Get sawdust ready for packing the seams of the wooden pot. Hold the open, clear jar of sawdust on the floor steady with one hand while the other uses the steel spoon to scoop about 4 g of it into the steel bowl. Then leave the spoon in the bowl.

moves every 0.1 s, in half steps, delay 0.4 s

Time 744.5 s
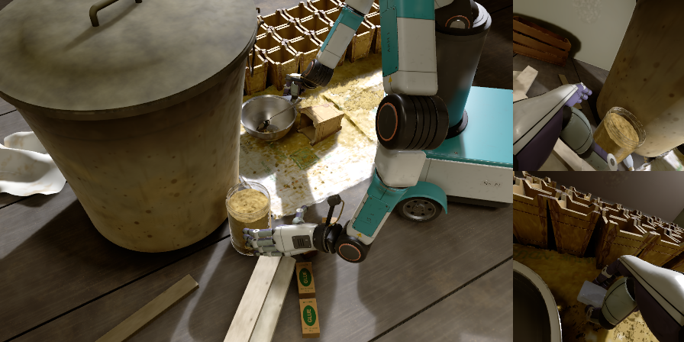C546 R513799616466594496487500599035t515520622i524570623m506570623r492529567l483531559e572687613 L498753447461543582590500543093t515532609i521375604m504374609r487374605l470380582e559659425

hold
hold
hold
hold
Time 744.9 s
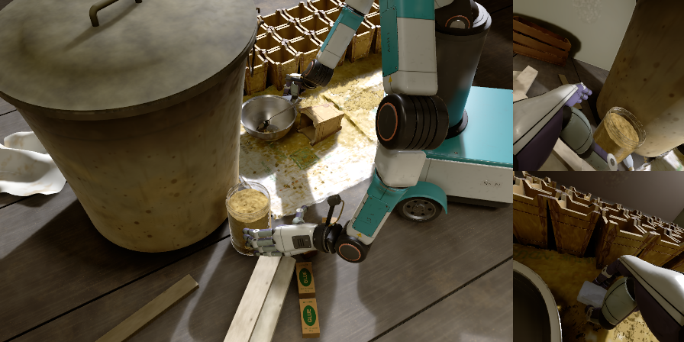C546 R513799616466594496487500599035t515520622i524569623m506570623r492529566l483531558e572687613 L498753447461543582590500543093t515532609i521375604m504374609r487374605l470380582e559659425

hold
hold
Rt501507499r499500498
hold
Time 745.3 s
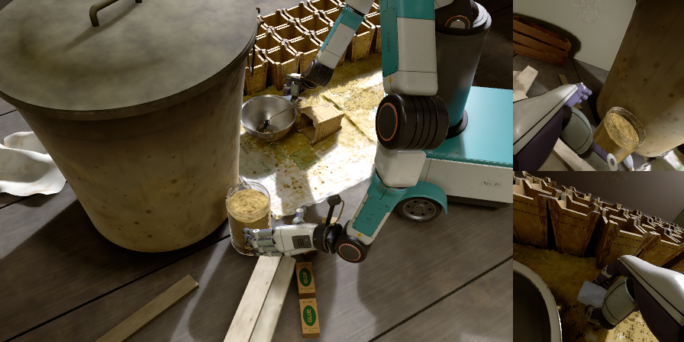C546 R513799616466594496487500599035t515520622i524569623m506570622r492529566l483531558e572687613 L498753447461543582590500543093t515532609i521375604m504374609r487374605l470380582e559659425

hold
hold
hold
hold
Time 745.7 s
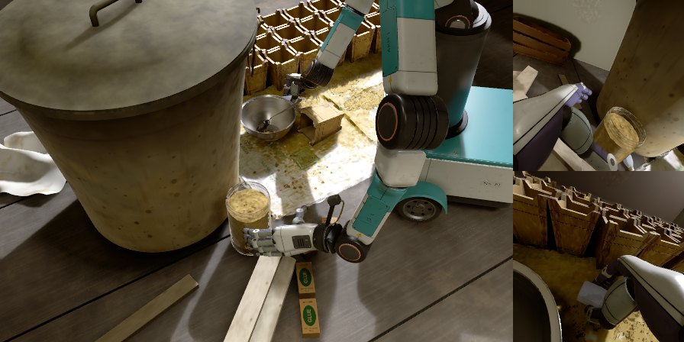C546 R513799616466594496487500599035t515519622i524569623m506569622r492529566l483531558e572687613 L498753447461543582590500543093t515532609i521375604m504374609r487374605l470380582e559659425

hold
hold
hold
hold
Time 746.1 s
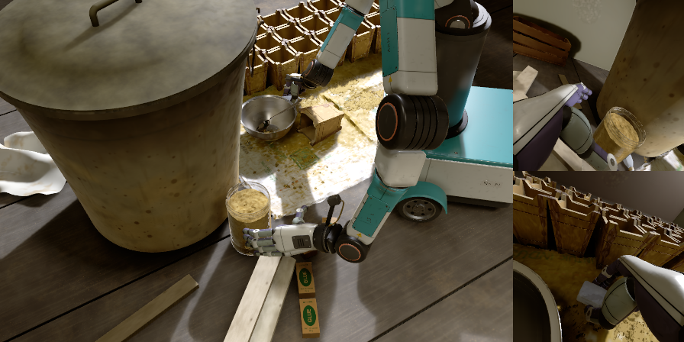C546 R513799616466594496487500599035t515519622i524569623m506569622r492529566l483531558e572687613 L498753447461543582590500543093t515532609i521375604m504374609r487374605l470380582e559659425

hold
hold
hold
hold
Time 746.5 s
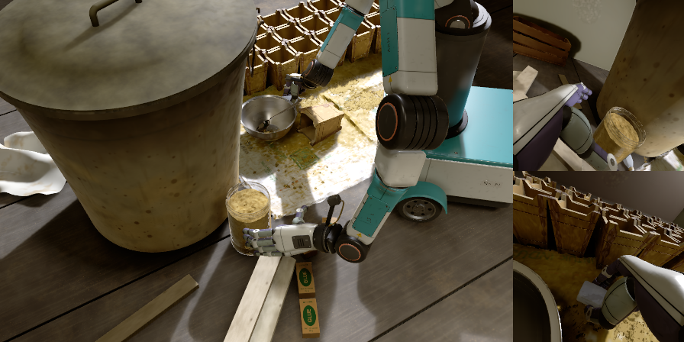C546 R513799616466594496487500599035t515519622i524569623m506569622r492529566l483531558e572687613 L498753447461543582590500543093t515532609i521375604m504374609r487374605l470380582e559659425

hold
hold
hold
hold
hold
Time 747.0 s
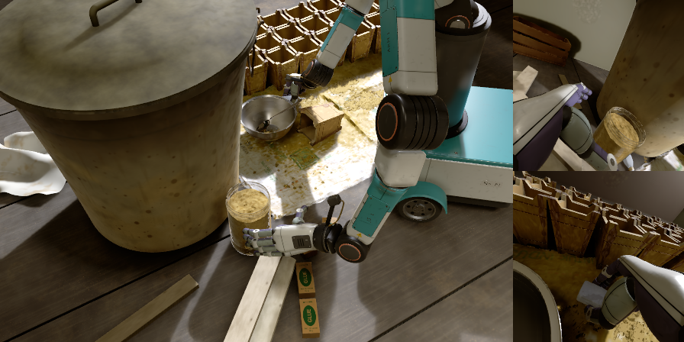C546 R513799616466594496487500599035t515519622i524569623m506569622r492529566l483531558e572687613 L498753447461543582590500543093t515532609i521375604m504374609r487374605l470380582e559659425

hold
hold
hold
hold
Rt500508499i500497500
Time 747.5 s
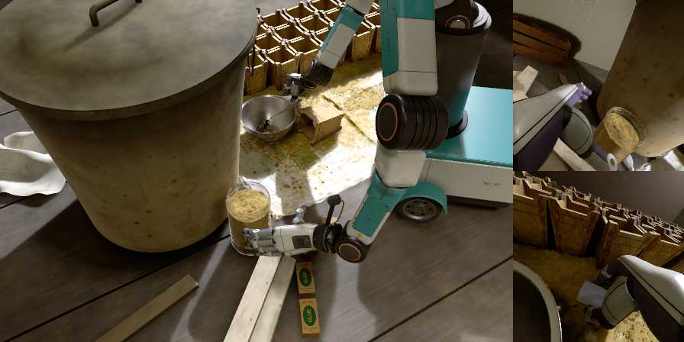C546 R513799616466594496487500599035t515519622i524569623m506569622r492529566l483531558e572687613 L498753447461543582590500543093t515532609i521375604m504374609r487374605l470380582e559659425

hold
hold
Rt500509498i499493499m500495499
hold
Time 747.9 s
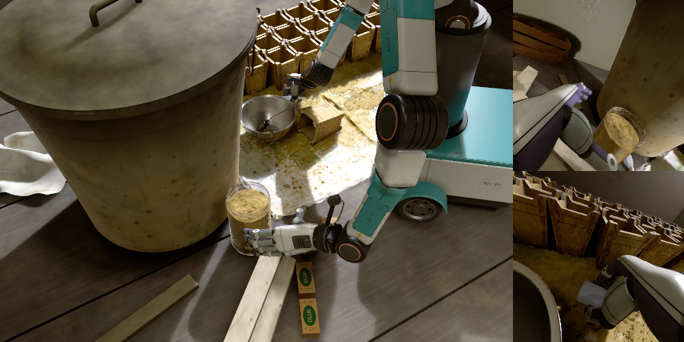C546 R513799616466594496487500599035t515519622i524569623m506569622r492529566l483531558e572687613 L498753447461543582590500543093t515532609i521375604m504374609r487374605l470380582e559659425

hold
hold
hold
hold
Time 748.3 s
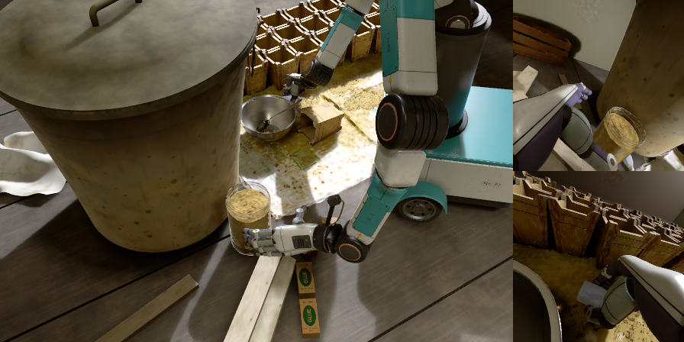C546 R513799616466594496487500599035t515519622i524569623m506569622r492529566l483531558e572687613 L498753447461543582590500543093t515532609i521375604m504374609r487374605l470380582e559659425

hold
hold
hold
hold
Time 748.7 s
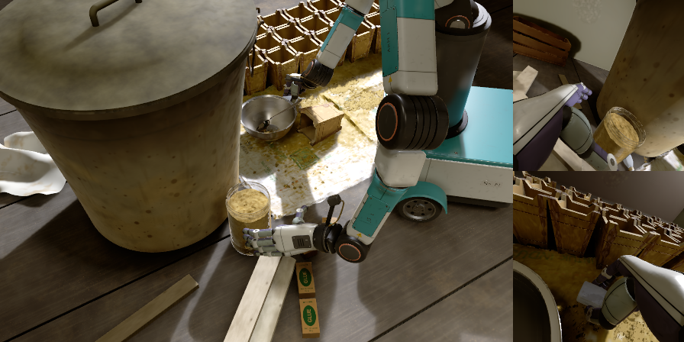C546 R513799616466594496487500599034t515519622i524568623m507569623r492529566l483531558e572687613 L498753447461543582590500543093t515532609i521375604m504374609r487374605l470380582e559659425

R502490500
R502480500
R504474500
R502474500
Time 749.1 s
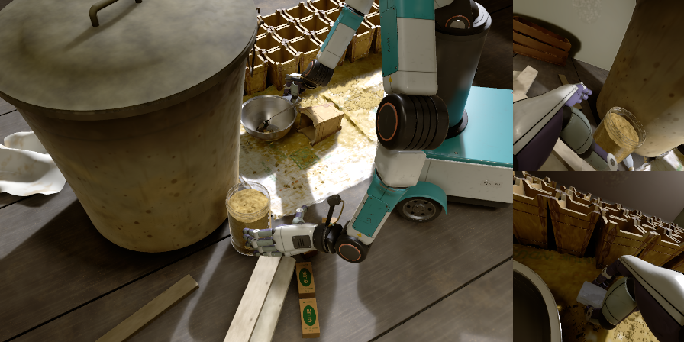C546 R513799616466594496487500599034t515519622i524568623m507569623r492529566l483531558e572687613 L498753447461543582590500543093t515532609i521375604m504374609r487374605l470380582e559659425

R504476500
R504476498
R504478500
R502480500
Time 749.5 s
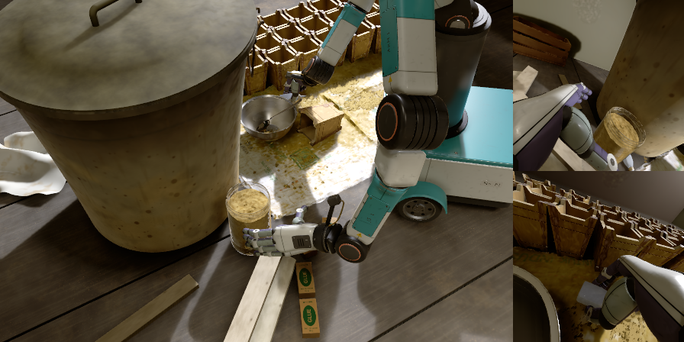C546 R513795616466594496487500599034t515519622i524568623m507569623r492529566l483531558e575686617 L498753447461543582590500543093t515532609i521375604m504374609r487374605l470380582e559659425

hold
hold
hold
R506484500500492498500
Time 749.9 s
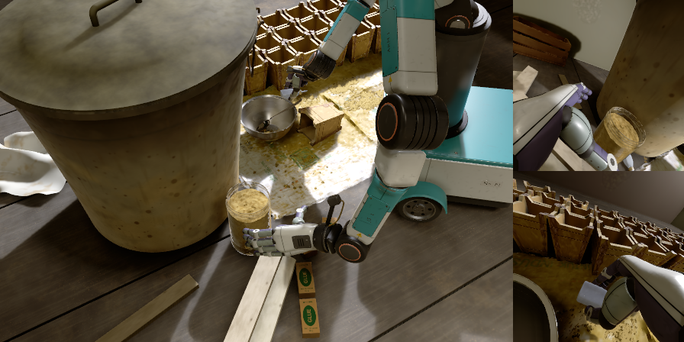C546 R514790616466594496487500599034t515519622i524568623m507569623r492529566l483531558e579684621 L498753447461543582590500543093t515532609i521375604m504374609r487374605l470380582e559659425

R512468501502484496500
R518454505502476494500e524470556
R520444503501470492500e523460567
R524440502503468492500e525456568
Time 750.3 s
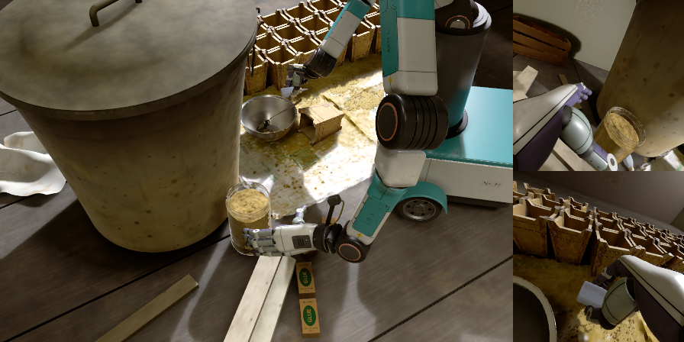C546 R514789616466594496487500599034t515519622i524568623m507569623r492529566l483531558e580684622 L498753447461543582590500543093t515532609i521375604m504374609r487374605l470380582e559659425

R526442500503466492500e523456563
R528450492504466494500e518458553
R528458478502466494500
R529474464502464496500
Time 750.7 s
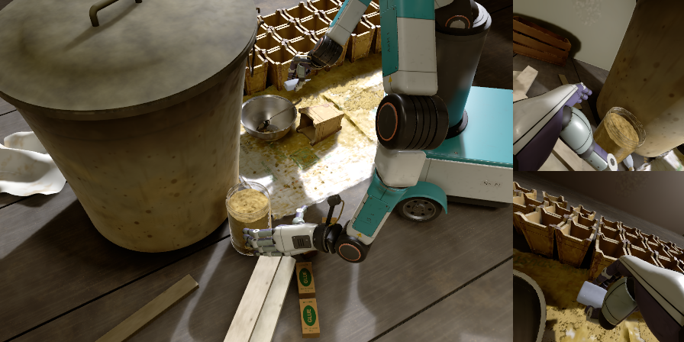C546 R517781616471595492473500596034t515519622i524568623m507569623r492529566l483531558e585677633 L498753447461543582590500543093t515532609i521375604m504374609r487374605l470380582e559659425

R529484456504464498500
R529490452504464498500
R528490448504464498500
R528490448504464498500
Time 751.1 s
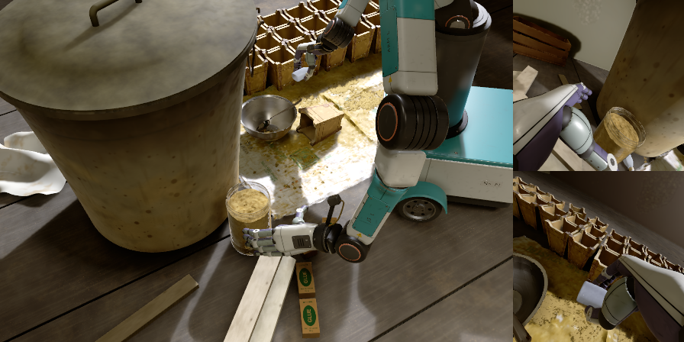C546 R524768614480597488447500585034t515519622i524568623m507569623r492529566l483531558e589669645 L498753447461542582590500543093t515532609i521375604m504374609r487374605l470380582e559659424

R530490448504464496500
R530492450502464496500e496494506
R528492450502464498500e492496505
R527492450504462498500
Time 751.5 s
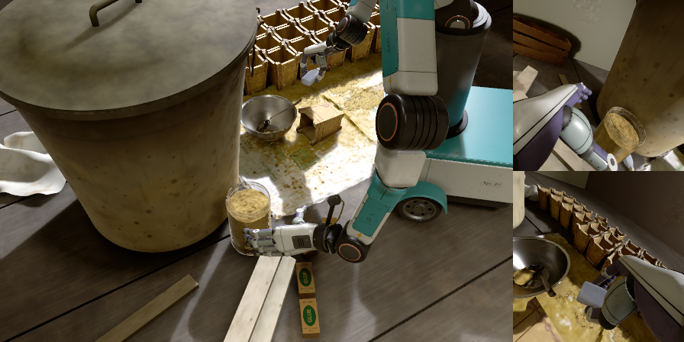C546 R531765603486598486426499567034t515519622i524568623m507569623r492529566l483531558e591667646 L498753447461543582590500543093t515532609i521375604m504374609r487374605l470380582e559659424

R522492448502462498500
R514494449502464498500
R508498449500464498500
R500500448498464498500
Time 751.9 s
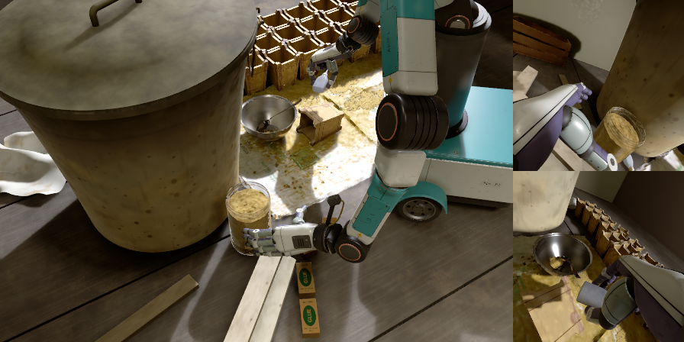C546 R538763592492599486410499544034t515519622i524568623m507569623r492529566l483531558e591666647 L498753447461543582590500543093t515532609i521375604m504374609r487374605l470380582e559659424

R494502448498464500500e470510494
R492502448498464500500
R490502451498464500500
R492502450498464500500
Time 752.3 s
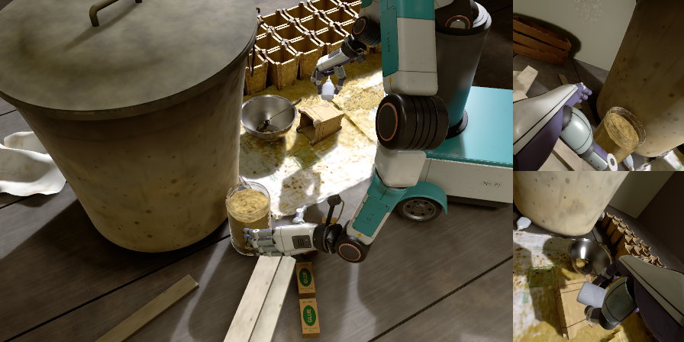C546 R542763581498599486401500516034t515519622i524568623m507569623r492529566l483531558e589667647 L498753447461543582590500543093t515532609i521375604m504374609r487374605l470380582e559659424

R490504451498464500500
R490504451498464498500
R490502449498462498500e445508486
R490502451500464500500e441506484
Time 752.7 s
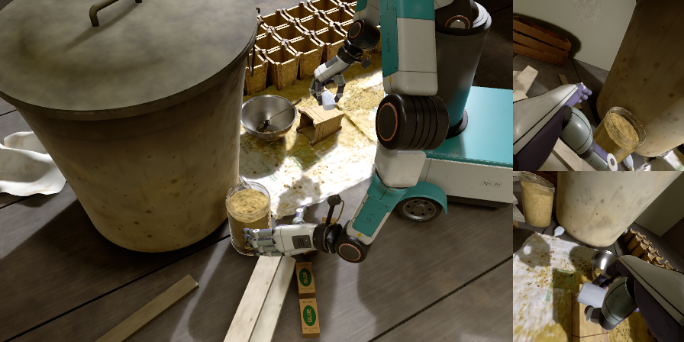C546 R540763569502599485401500489034t515519622i524568623m507569623r492529566l483531558e583669645 L498753447461543582590500543093t515532609i521375604m504374609r487374605l470380582e559659424

R492502450500464500500e441506482
R492504450498464498500e438504478
R491508453498464498500e432502475
R489518457496464498500
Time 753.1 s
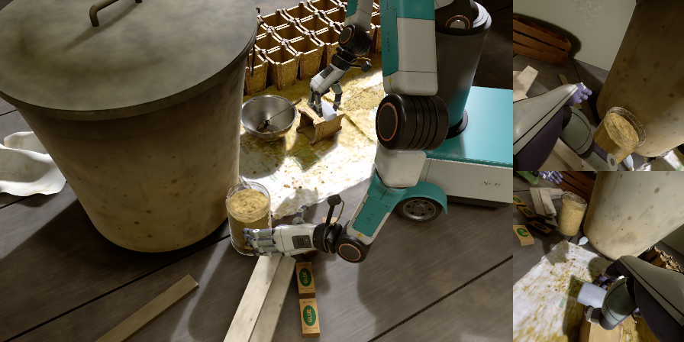C546 R538764558507599485408500461034t515519622i524568623m507569623r492529566l483531558e573671642 L498753447461543582590500543093t515532609i521375604m504374609r487374605l470380582e559659424

R487530463496464496500
R486540471496464494500
R484546475495466492500
R484548477495466492500
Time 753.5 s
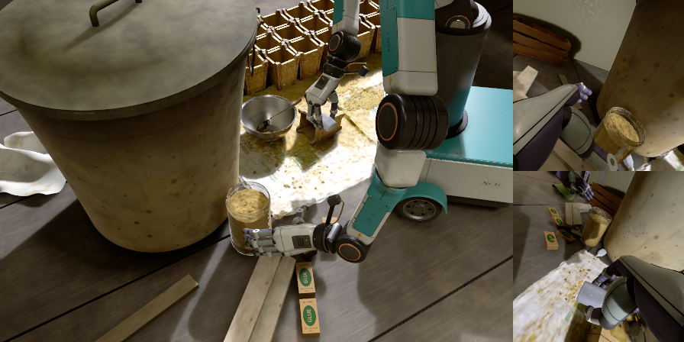C546 R537765547511599487422500438034t515519622i524568623m507569623r492529566l483531558e560673637 L498753447461543582590500543093t515532609i521375604m504374609r487374605l470380582e559659424

R484548477495466492500
R484548479498468494500
R486546479498470494500
R489544485498478494500
